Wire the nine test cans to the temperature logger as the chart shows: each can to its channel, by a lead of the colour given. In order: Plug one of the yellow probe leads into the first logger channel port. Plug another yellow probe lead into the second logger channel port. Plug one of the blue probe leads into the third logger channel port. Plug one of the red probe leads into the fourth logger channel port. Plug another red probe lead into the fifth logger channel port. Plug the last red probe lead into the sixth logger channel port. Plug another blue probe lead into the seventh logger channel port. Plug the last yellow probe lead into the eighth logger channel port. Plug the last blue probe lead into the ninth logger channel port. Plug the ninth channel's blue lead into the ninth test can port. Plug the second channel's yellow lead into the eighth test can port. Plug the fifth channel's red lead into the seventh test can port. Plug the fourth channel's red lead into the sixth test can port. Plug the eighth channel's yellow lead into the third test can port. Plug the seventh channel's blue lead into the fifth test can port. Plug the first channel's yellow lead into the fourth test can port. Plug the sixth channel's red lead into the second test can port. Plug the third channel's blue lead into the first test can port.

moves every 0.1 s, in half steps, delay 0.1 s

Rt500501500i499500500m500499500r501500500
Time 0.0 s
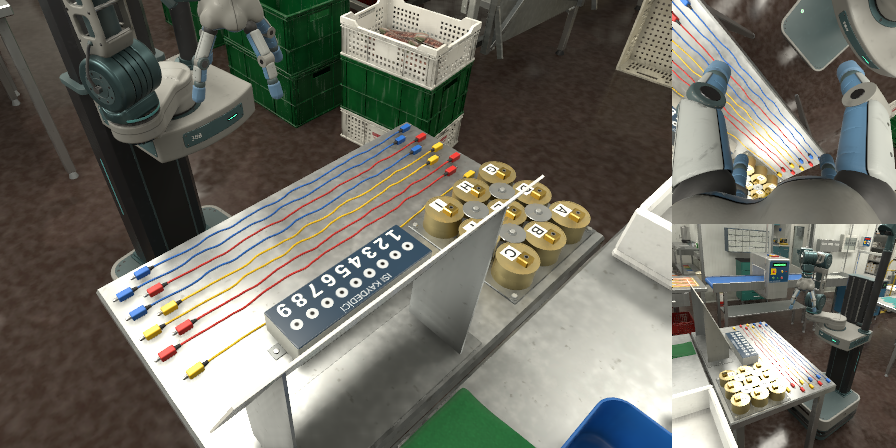C545 R456617465500600500565500576160t500407658i593500658m500593658r407500658e392561484

R504502504502508498500t500512500i488500500m500488500r512500500
R511508511504522496500
R520514518507542495500t500511499i489500499m500489499r511500499e495500493
R527518523509556493500t500511499i490500499m500490499r510500499e493500493
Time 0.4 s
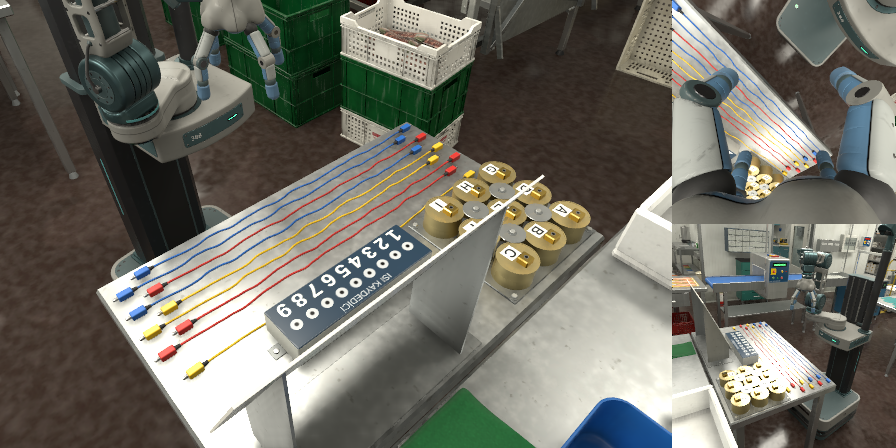C545 R458619468502600502577497564143t500419658i581500658m500581658r419500658e391561483

R531520526511570491500t500512500i489500500m500489500r511500500
R539524529515582490500t500512500i488500500m500488500r512500500
R541526527517586490500t500513500i488500500m500488500r512500500
R538526523517588492500t500512500i488500500m500488500r512500500
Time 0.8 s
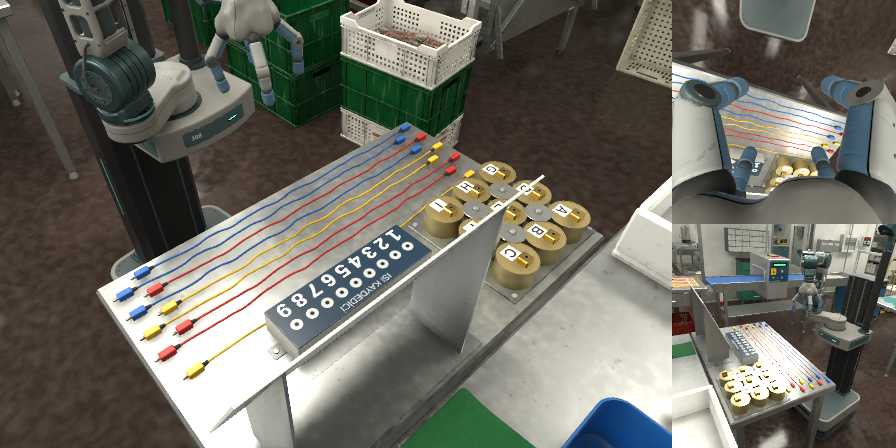C545 R466624473511599508599488512114t500435657i568500658m500568658r432500658e391561483

R536524518517588492500t500512500i488500500m500488500r512500500
R537526514517588492500t500512500i488500500m500488500r512500500
R533526510517590492500t500512500i488500500m500488500r512500500
R530524505517590492500t500512500i488500500m500488500r512500500
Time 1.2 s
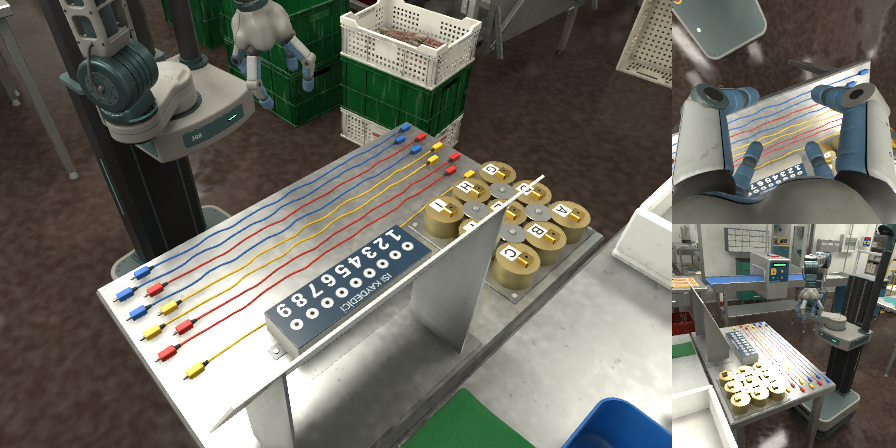C545 R474629477522597509584486447085t500450657i554500658m500554658r446500658e390561483

R528524499517588490500t500512500i488500500m500488500r512500500
R527524495517588490500t500512500i488500500m500488500r512500500
R525522491520588488500t500512500i488500500m500488500r512500500
R524522487520588486500t500512500i487500500m500487500r513500500
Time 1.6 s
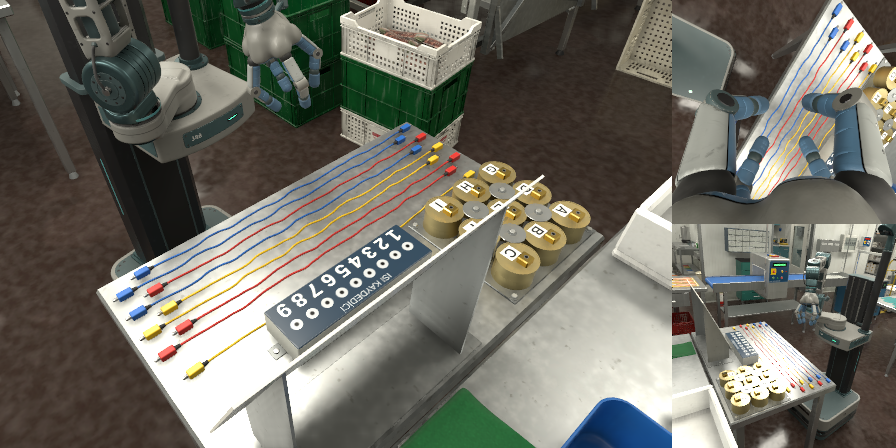C545 R480634476533594503533492406055t500465658i540500658m500540658r460500658e388561484

R520522484520586486500t500505500i487500500m500487500r513500500
R516520480518586484500t500505500i489500500m500489500r511500500
R515518474518586480500t500504500i494500500m500494500r506500500
R512514469519586476500t500503500i497500499m500497499r503500499
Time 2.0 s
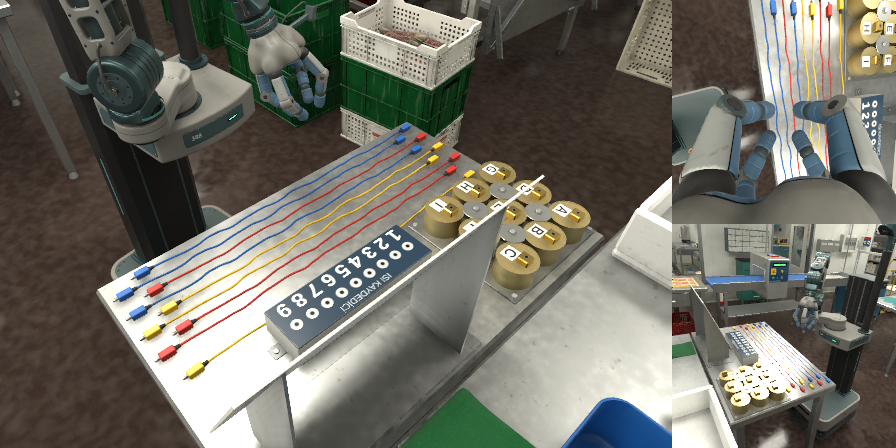C545 R485639471543590492470506405034t500473658i527500658m500527658r473500658e387562483

R508512467521586474500t500508497i490500496m500490496r510500496
R506508464522584470500t500501500i499500500m500499500r501500500
R504504464520576470500e496494496
R502500466516564470500
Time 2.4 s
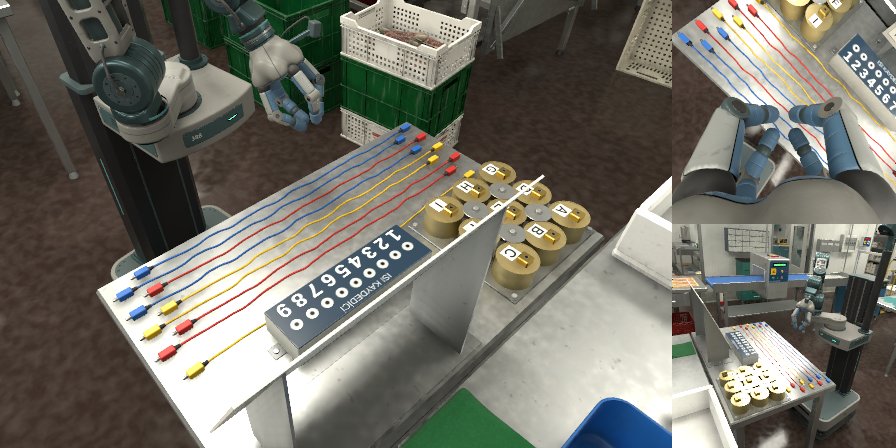C545 R486640463551583477425529440028t500477657i523500657m500523657r477500657e386562482

R499498472513550473500
R503498478510536479500t500499500
R501498488505522489500
hold
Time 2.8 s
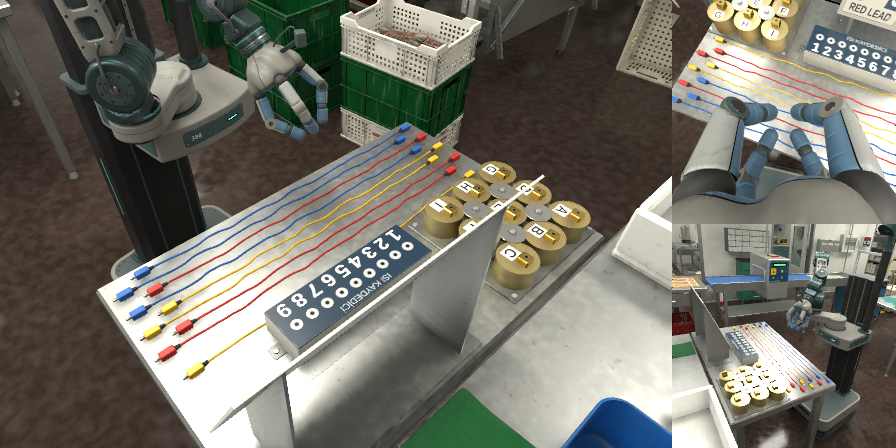C545 R487640458555577468418545466031t500475657i525500658m500525657r475500657e385562481

R500500500500502498500
hold
hold
hold
B502500506
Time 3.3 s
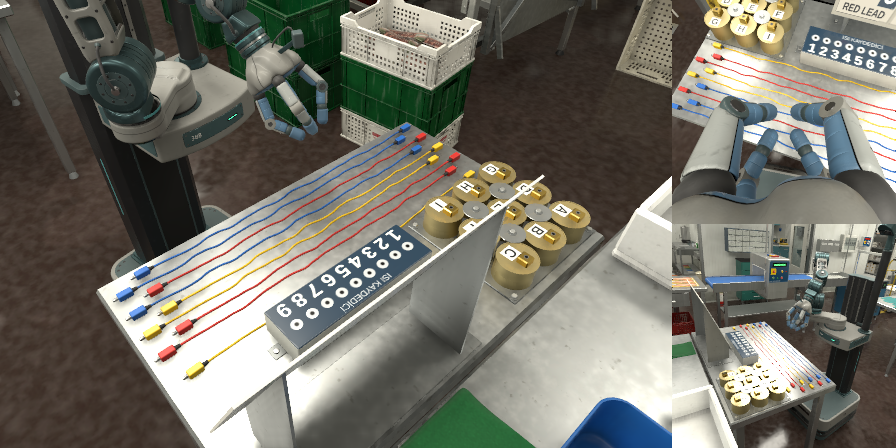C545 R487640458556576467418546467031t500475657i525500658m500525657r475500657e385562481

B506500521
B511500537
B513501544
R502500500 B511500538
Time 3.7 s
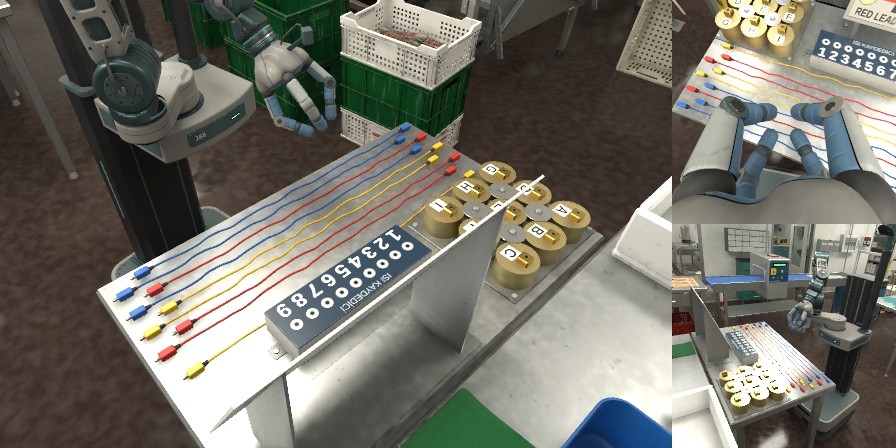C545 R494640463558576472420546461031t500475657i525500658m500525658r475500657e393562479

B506500521
B508500505
B520500499
R502502496 B535500498
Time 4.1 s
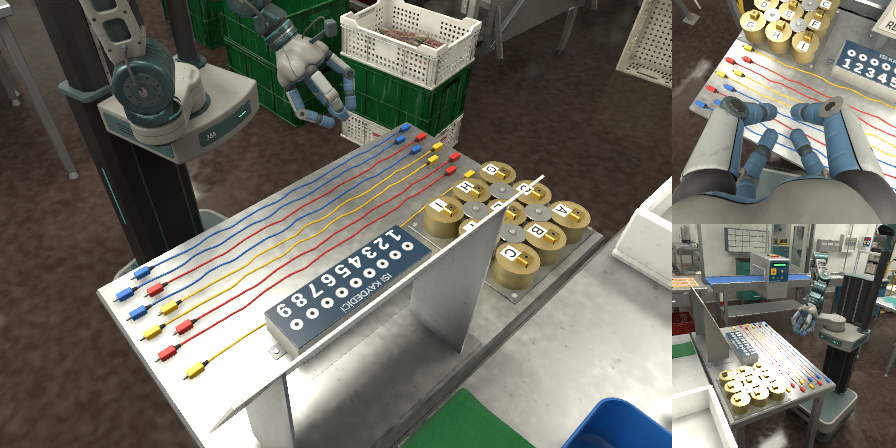C545 R501639467560576475423546456031t500475657i525500658m500525658r475500658e400562476

R504504496500500502500 B543500499
B543500500
B534500500
B519500500
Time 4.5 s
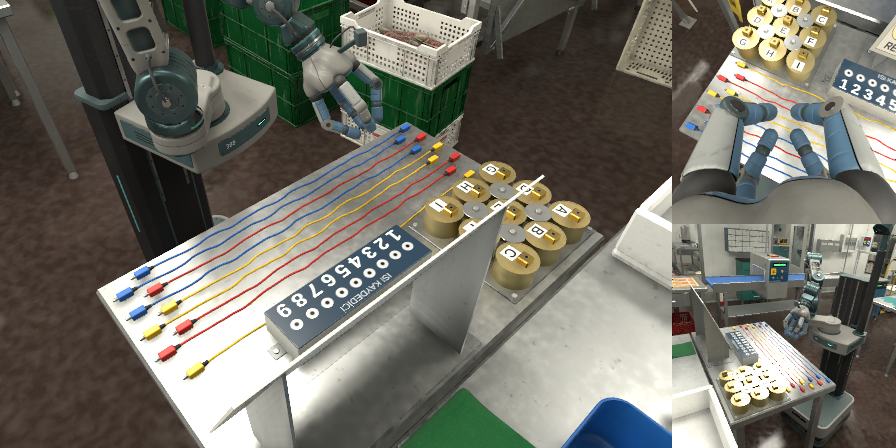C545 R516640457559577475422545456031t500475657i525500658m500525658r475500658e414562467

B506500494
B503500479
B505500460
R503502494 B507500445
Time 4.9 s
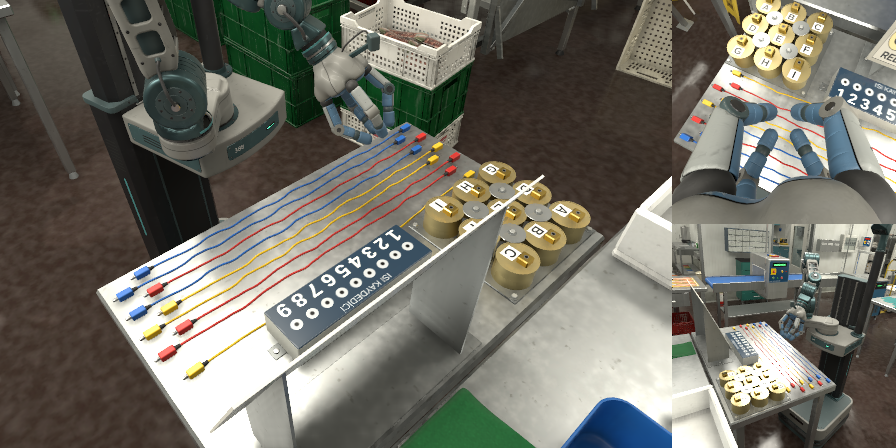C545 R516640451558577472421545459031t500475657i525500658m500525658r475500658e413562465

B508500439
B508500440
B507500448
B505500461
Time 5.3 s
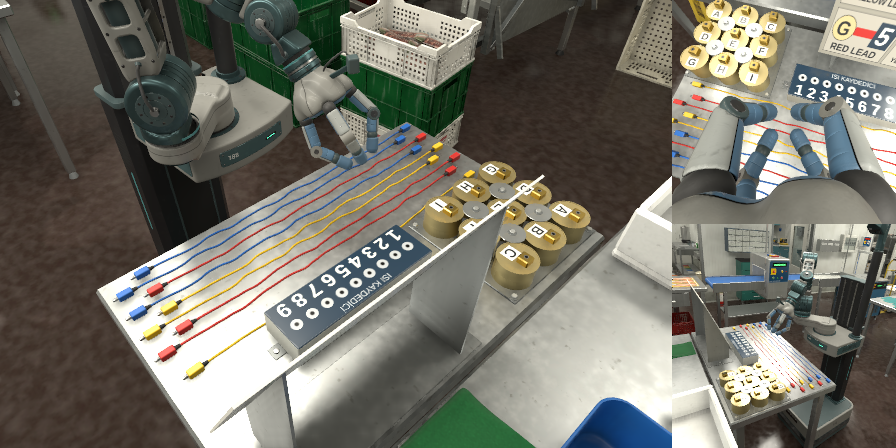C545 R506640431552577463415545474031t500475657i525500658m500525658r475500658e407562463

B503500479
R500500502
R502500502
hold
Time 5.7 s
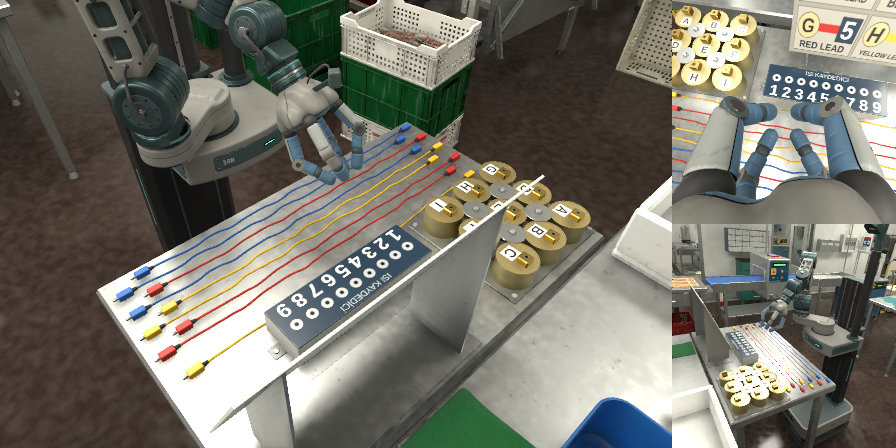C545 R502640425550577460413545479031t500475657i525500658m500525658r475500658e405562463

hold
hold
hold
hold
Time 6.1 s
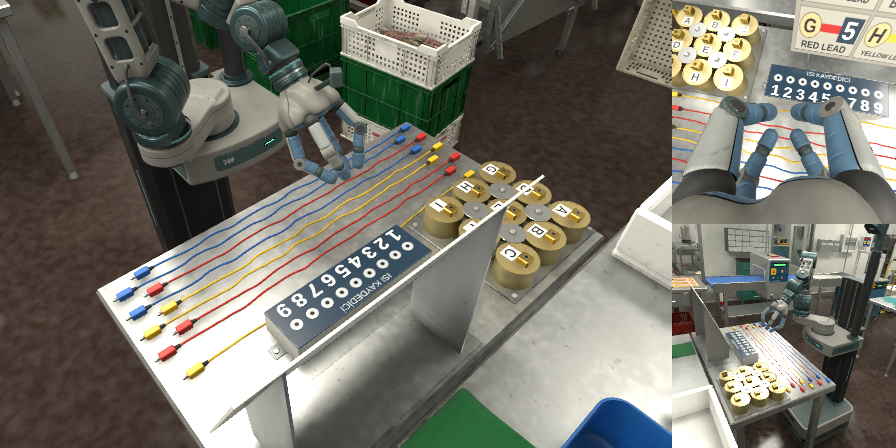C545 R502640425550577460413545479031t500475657i525500658m500525658r475500658e405562463

R481492490
R458484479500500502500
R435484466495496509500
R424488457490488521500
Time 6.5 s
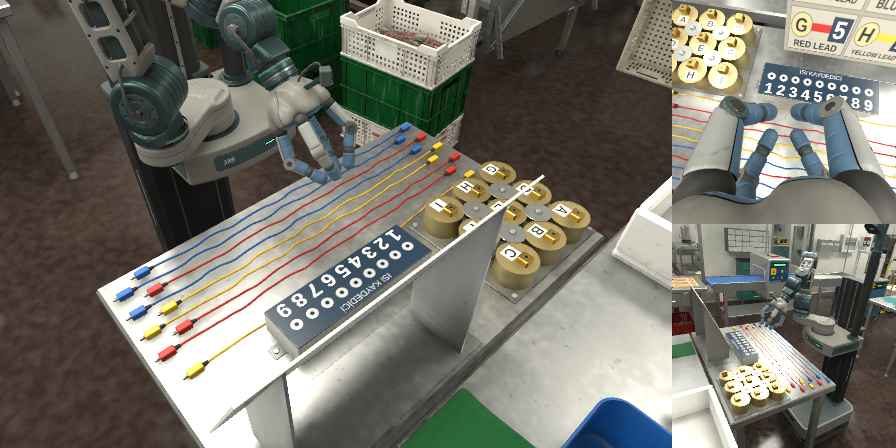C545 R494637421548577459412543477031t500475657i525500658m500525658r475500658e398562465

R411492449483478538500
R402492444480470552500
R398494440481464562500
R400498440482460568500
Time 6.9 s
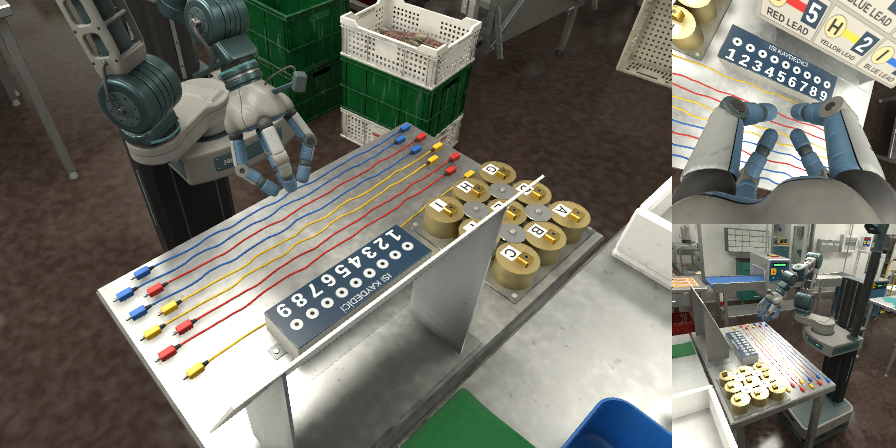C545 R474636410529585456411507455031t500475657i525500658m500525658r475500658e394563470

R402502438487458573500
R404506439491456575500
R406512439497456574500
R410520441503456575500
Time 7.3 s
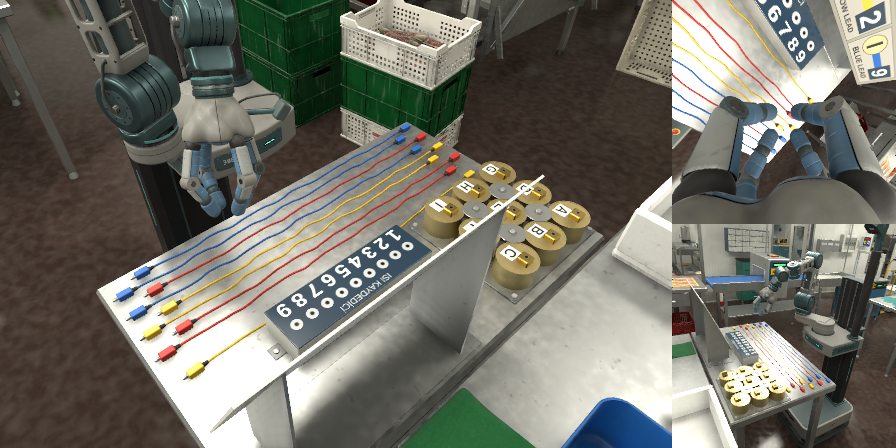C545 R452637397497589455439463430031t500475657i525500658m500525658r475500658e402561468

R414532442510458574500
R422546445514460570500
R431562450517462564500
R441576457517466558500
